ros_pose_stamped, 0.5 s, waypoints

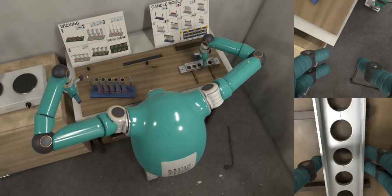R 408 -383 904, 1 1 -100, 100 0 1, 52, tips 0 -35 146, 12 34 147, -12 34 147. L 245 419 1124, 0 0 -100, -91 -42 0, 35, tips 0 27 146, 12 -25 147, -12 -25 146. Base. Camera -417 200 2193, 46 -11 -88, -27 -96 -2
right_pose: {position: {x: 0.4077, y: -0.3828, z: 0.9039}, orientation: {x: 0.707, y: 0.707, z: 0.008, w: 0.002}}
right_gripper: {position: 0.0517}
right_thumb: {thumb_x: 0.0000, thumb_y: -0.0348, thumb_z: 0.1457}
right_index: {index_x: 0.0115, index_y: 0.0340, index_z: 0.1471}
right_middle: {middle_x: -0.0115, middle_y: 0.0339, middle_z: 0.1469}
left_pose: {position: {x: 0.2448, y: 0.4185, z: 1.1243}, orientation: {x: -0.844, y: 0.537, z: -0.001, w: 0.002}}
left_gripper: {position: 0.0349}
left_thumb: {thumb_x: 0.0000, thumb_y: 0.0267, thumb_z: 0.1457}
left_index: {index_x: 0.0115, index_y: -0.0254, index_z: 0.1468}
left_middle: {middle_x: -0.0115, middle_y: -0.0251, middle_z: 0.1461}
base: {forward: 0.0000, left: 0.0000, turn_left: 0.000}

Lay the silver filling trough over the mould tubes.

right_pose: {position: {x: 0.4068, y: -0.3729, z: 0.9342}, orientation: {x: 0.709, y: 0.705, z: 0.008, w: 0.002}}
right_gripper: {position: 0.0332}
right_thumb: {thumb_x: 0.0000, thumb_y: -0.0055, thumb_z: 0.1355}
right_index: {index_x: 0.0115, index_y: 0.0102, index_z: 0.1408}
right_middle: {middle_x: -0.0115, middle_y: 0.0112, middle_z: 0.1406}
left_pose: {position: {x: 0.2448, y: 0.4185, z: 1.1244}, orientation: {x: -0.844, y: 0.537, z: -0.001, w: 0.002}}
left_thumb: {thumb_x: 0.0000, thumb_y: 0.0267, thumb_z: 0.1458}
left_index: {index_x: 0.0115, index_y: -0.0248, index_z: 0.1469}
left_middle: {middle_x: -0.0115, middle_y: -0.0246, middle_z: 0.1461}
base: {forward: -0.0001, left: -0.0002, turn_left: 0.000}
